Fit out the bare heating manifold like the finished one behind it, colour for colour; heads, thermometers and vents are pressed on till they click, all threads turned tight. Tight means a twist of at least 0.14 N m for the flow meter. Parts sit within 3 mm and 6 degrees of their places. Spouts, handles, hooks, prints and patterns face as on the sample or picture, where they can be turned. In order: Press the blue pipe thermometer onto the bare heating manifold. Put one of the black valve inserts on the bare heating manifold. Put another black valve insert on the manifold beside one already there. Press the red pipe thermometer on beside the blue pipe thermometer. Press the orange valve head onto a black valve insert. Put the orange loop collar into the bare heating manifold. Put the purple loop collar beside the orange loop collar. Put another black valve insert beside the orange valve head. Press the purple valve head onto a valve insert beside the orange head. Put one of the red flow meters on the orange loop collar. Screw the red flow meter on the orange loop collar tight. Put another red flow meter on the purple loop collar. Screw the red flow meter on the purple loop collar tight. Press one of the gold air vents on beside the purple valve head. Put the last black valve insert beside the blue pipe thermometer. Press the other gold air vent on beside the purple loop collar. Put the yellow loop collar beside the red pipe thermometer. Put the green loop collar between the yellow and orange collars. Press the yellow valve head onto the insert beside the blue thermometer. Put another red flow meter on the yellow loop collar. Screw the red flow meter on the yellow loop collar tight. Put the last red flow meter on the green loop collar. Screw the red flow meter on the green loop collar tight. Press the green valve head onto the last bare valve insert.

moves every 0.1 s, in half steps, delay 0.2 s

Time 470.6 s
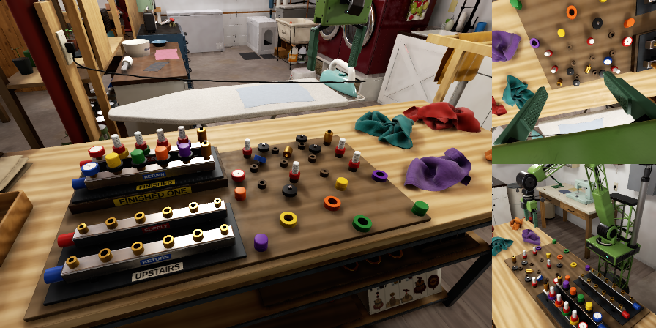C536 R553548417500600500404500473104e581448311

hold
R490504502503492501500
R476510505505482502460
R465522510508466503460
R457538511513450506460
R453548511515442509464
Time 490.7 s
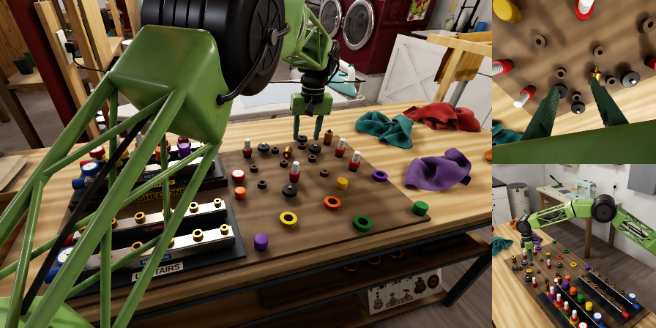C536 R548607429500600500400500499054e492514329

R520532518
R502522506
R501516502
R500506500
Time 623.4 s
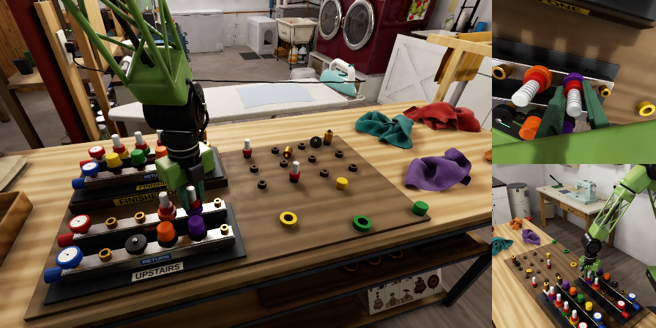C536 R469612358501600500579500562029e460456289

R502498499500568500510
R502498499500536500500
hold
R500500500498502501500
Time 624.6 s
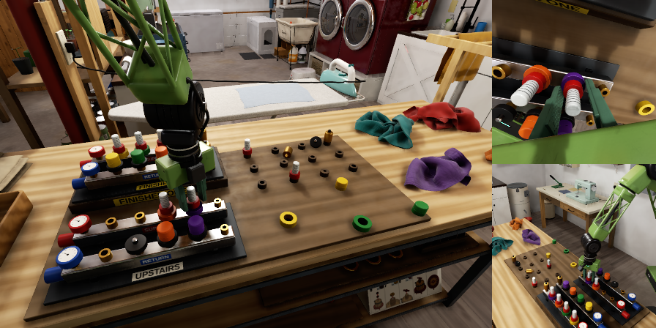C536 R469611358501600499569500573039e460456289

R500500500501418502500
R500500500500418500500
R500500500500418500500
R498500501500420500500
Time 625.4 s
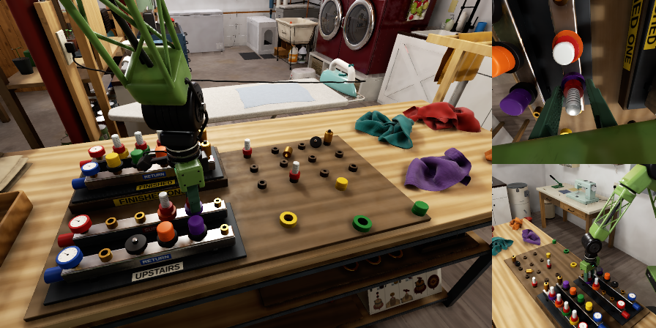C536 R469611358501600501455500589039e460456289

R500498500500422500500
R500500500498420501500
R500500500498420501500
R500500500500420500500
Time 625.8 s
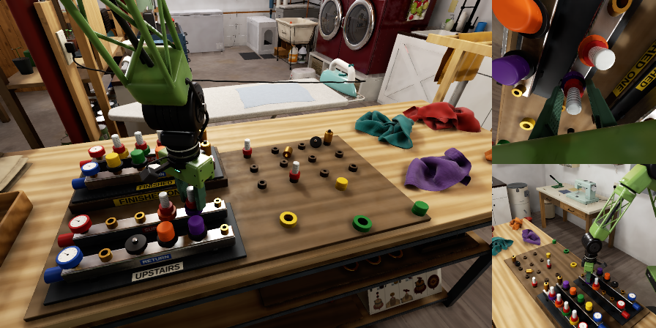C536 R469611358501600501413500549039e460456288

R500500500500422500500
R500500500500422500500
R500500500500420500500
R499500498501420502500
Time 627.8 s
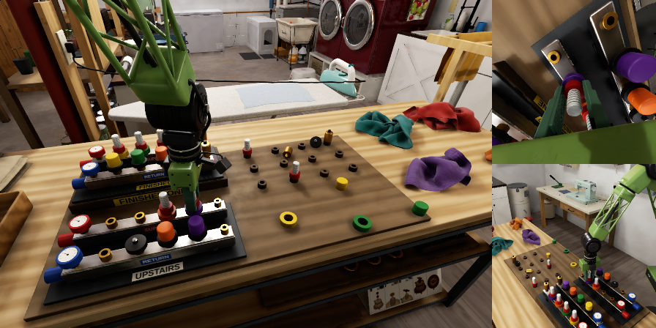C536 R469612358499600500500500400030e461456289

hold
R501498502500508500500
R501498502500538500500
R501498502500568500500
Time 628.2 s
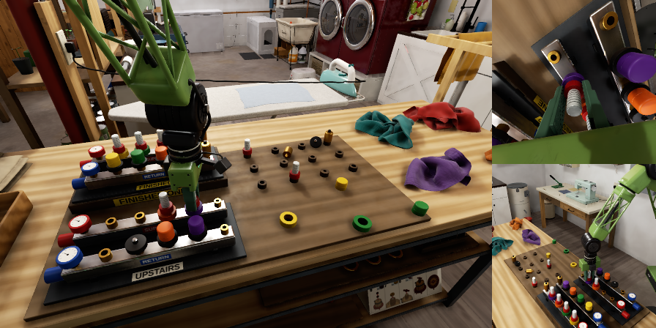C536 R469612358499600500499500400029e461456289

R499498503500580500500
R499498503500582500500
R501498502500582500500
R501498502500582500500
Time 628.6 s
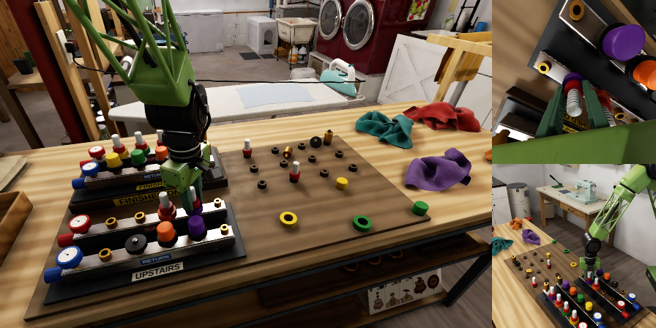C536 R469612358499600500453500412029e461456289

R502498504500580500500
R502498504500580500500
R502498504500580500500
R502498504500582500500
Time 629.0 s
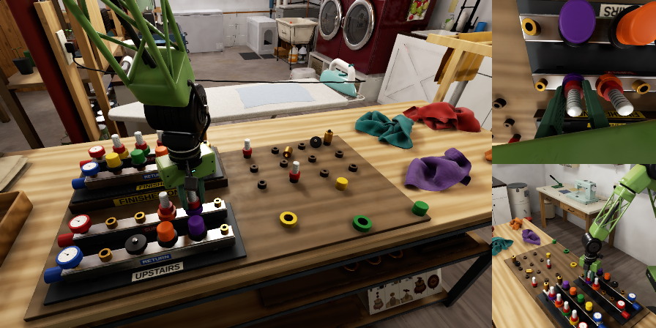C536 R469612358499600501411500454029e460456289

R502498504500582500500
R502498504499580498500
R502498504499580498500
R502498504500582500500
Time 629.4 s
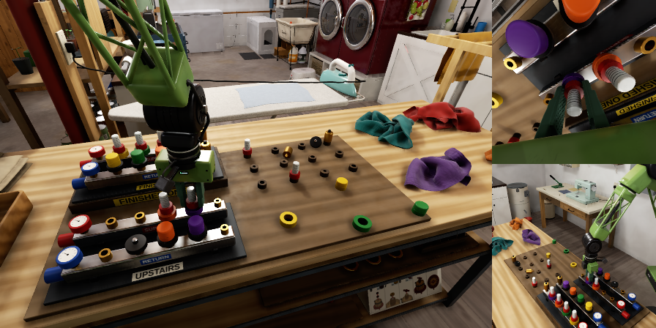C536 R469612358500600501401500512029e460456288

R503498503500582500500
R503498503499580498500
R503498503499580498500
R503498503499580498500
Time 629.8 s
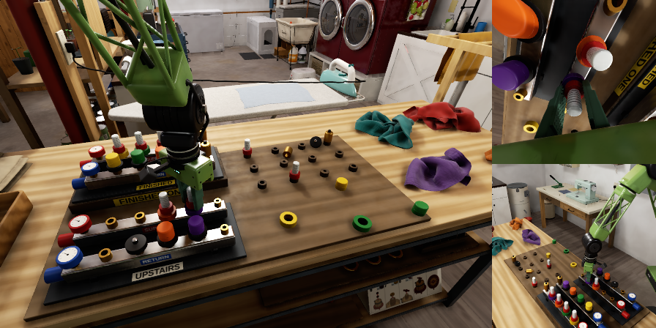C536 R469612358500600501424500565029e460456289

R503498503499582498500
R503498501499582498500
R503498501499582498500
R503498501499584498500
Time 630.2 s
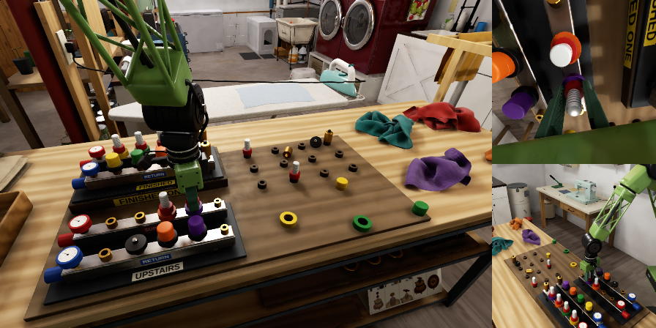C536 R469612358501600501474500597029e460456289

R503498501499584498500
R503498501499584498500
R503498501497584499500
R503498501497584499500
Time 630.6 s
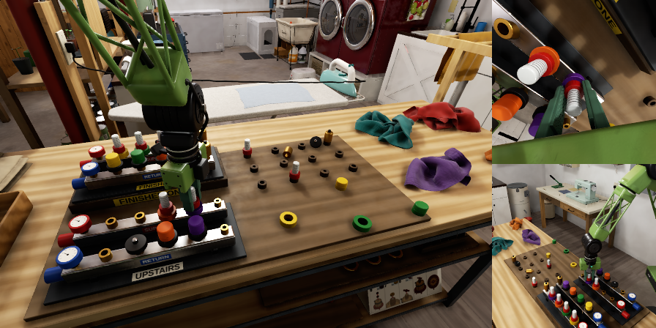C536 R469612358501600500542500591029e460456289

R503498501497584499500
R502498499498584501500
R502498499500582500500
R502498499498580501510
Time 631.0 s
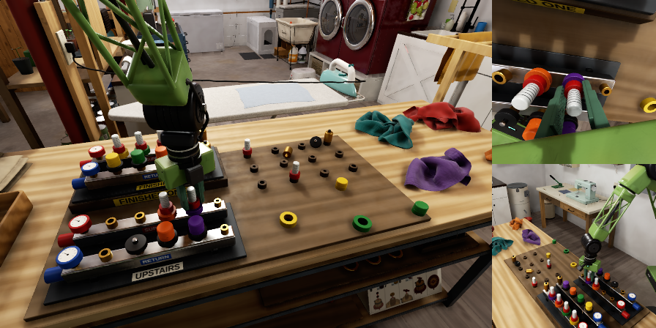C536 R469612358501600499583500556029e460456289

R502498499498556501500
R502498499500524500500
R500500500
R498500501500498500500
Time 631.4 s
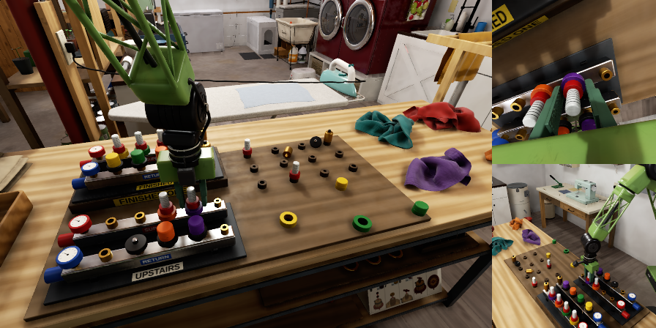C536 R469612358500600499599500512039e460456289

R500500500500472500500
R500500500500440500500
R500500500500422500500
R500500500500418500500
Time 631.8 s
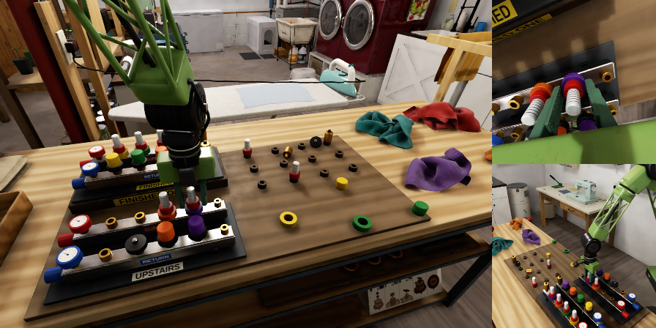C536 R469612358500600499597500526039e460456289

R500500500500418500500
R500500500500418500500
R500500500500418500500
R500500500500418500500
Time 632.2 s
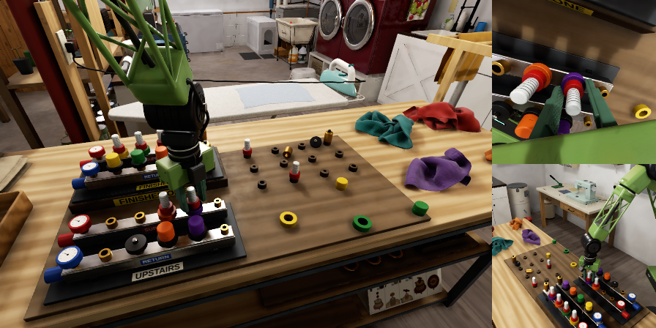C536 R469612358501600499564500577039e460456289

R501500502500418500500
R501500502500418500500
R500500500500418500500
R500500500500420500500
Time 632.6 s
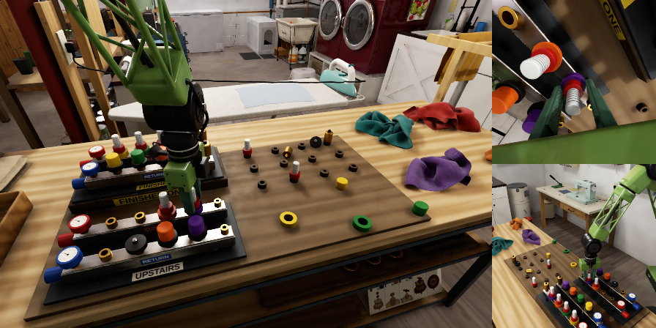C536 R469612358501600500508500600039e460456289

R500500500500420500500
R500500500500420500500
R500500500500420500500
R500500500500422500500
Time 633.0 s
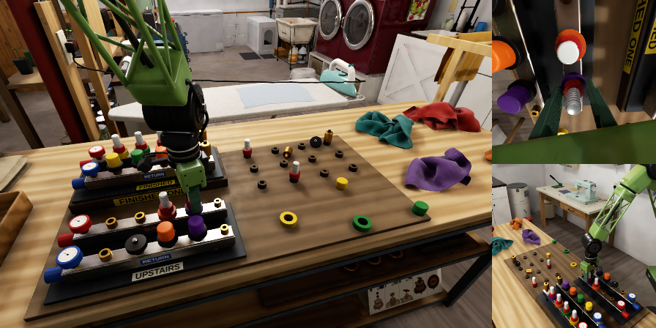C536 R469612358501600501443500582039e460456289

R500500500500422500500
R500500500500420500500
R500500500500420500500
R500500500498422501500
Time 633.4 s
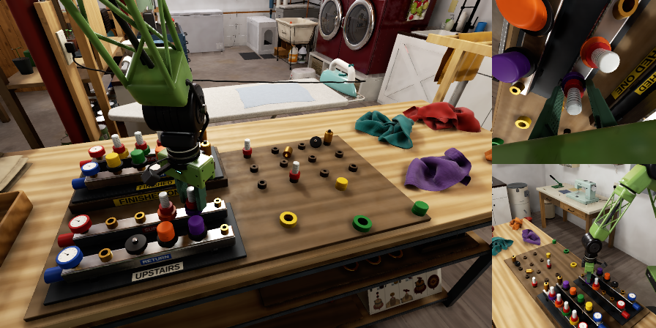C536 R469612358501600502410500543039e460456289

R500500500498422501500
R498500501500420500500
R498498501500420500500
R500500500500420500500
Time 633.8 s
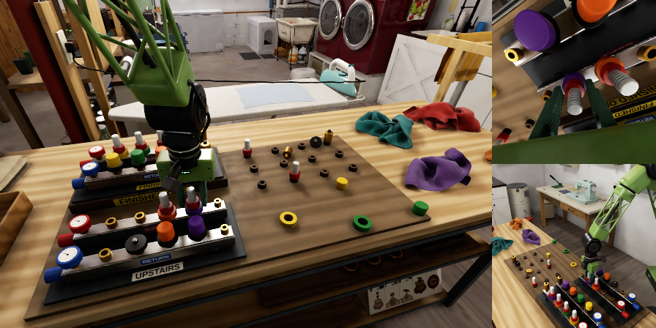C536 R469612358500600501401500485039e460456289

R500500500500422500500
R500500500500422500500
R500500500500420500500
R500500500501420502500
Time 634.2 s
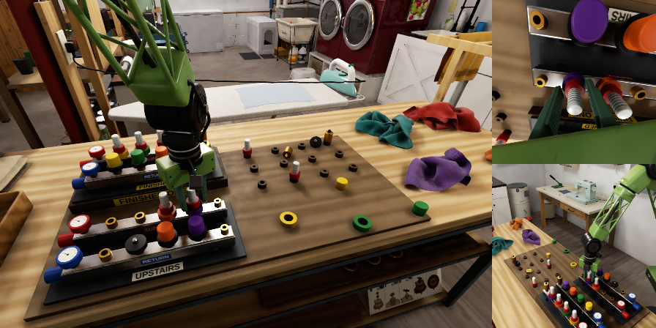C536 R469612358499600501426500432039e460456289

R500500500501420502500
R500500500500418500500
R500500500500436500500
R500500500500470500500
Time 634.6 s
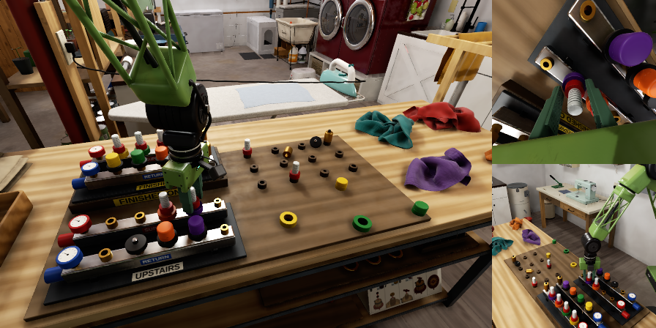C536 R469612358499600500486500401039e461456289

R500500500500492500500
R500500500
R500500500500500500483
R500500500
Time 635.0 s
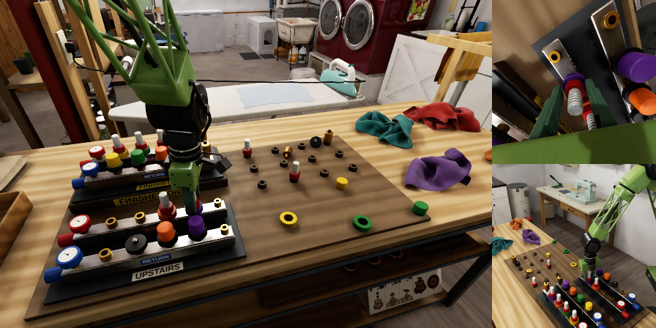C536 R469612358499600500500500400039e461456289

hold
hold
hold
hold
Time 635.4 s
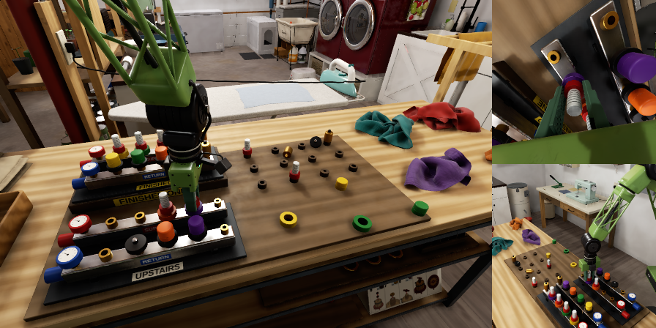C536 R469612358499600500500500400029e461456289

R501498502500520500490
R501498502500552500500
R501498502500574500500
R501498502500582500500
R501498502500584500500
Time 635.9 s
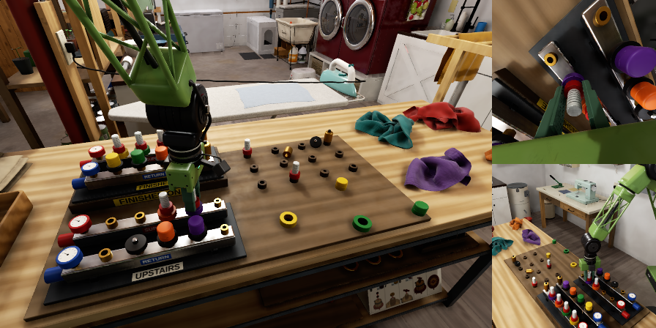C536 R469612358498600500482500402029e461456289

R501498502499584498500
R501498502499582498500
R501498502500582500500
R502498504500582500500
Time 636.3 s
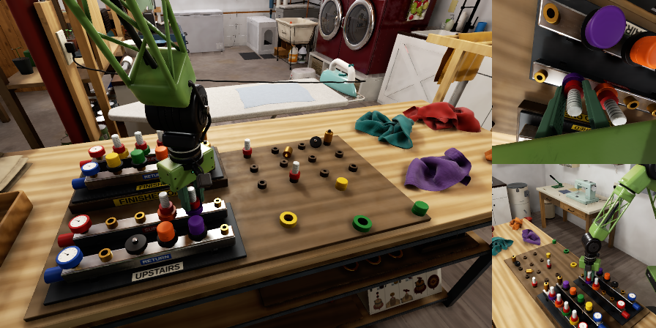C536 R469612358499600501424500435029e460456289

R502498504500580500500
R502498504500580500500
R502498504499580498500
R502498504499580498500
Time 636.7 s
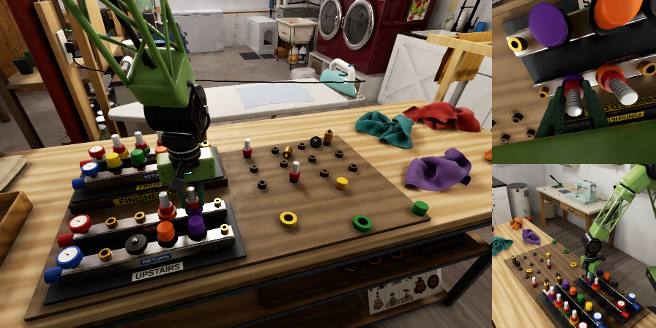C536 R469612358499600501402500481029e460456289

R502498504500580500500
R502498504502580499500
R503498503501580497500
R503498503499582498500
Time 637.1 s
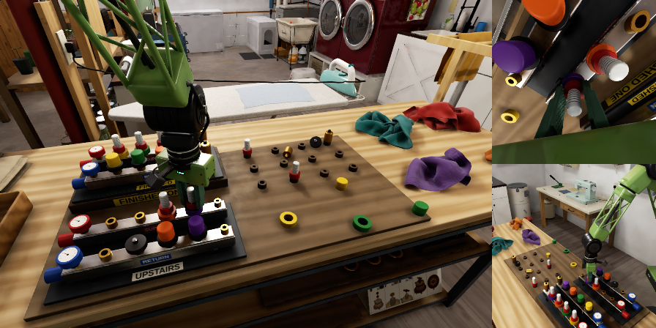C536 R469612358500600501408500539029e460456289

R503498503499584498500
R503498501499584498500
R503498501499582498500
R503498501499582498500
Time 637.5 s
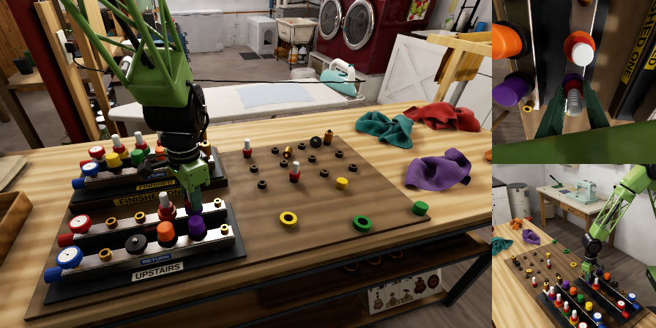C536 R469612358500600501446500584029e460456289

R503498501499584498500
R503498501499584498500
R503498501499582498500
R503498501497582499500
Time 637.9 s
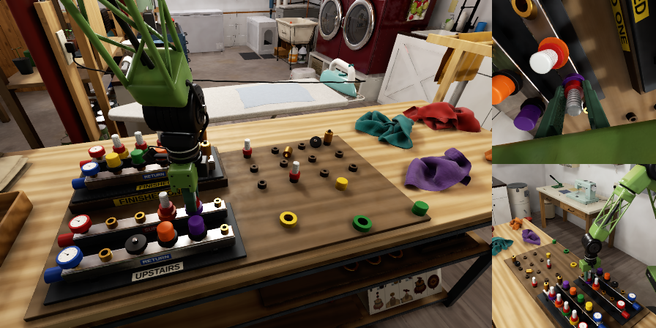C536 R469612358501600500505500600029e460456289

R503498501497584499500
R503498501497584499500
R503498501497582499500
R502498499497570499500
